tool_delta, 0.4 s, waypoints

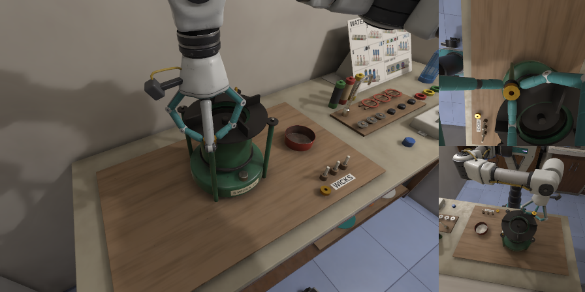R -33 317 321, 0 100 0, -10 0 99, 31, tips 0 -22 167, 19 11 167, -18 11 167. Camera 1322, -3 69 72, 100 5 0

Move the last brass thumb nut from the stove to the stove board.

R500500500500500616501t500499500i500500500m499500501
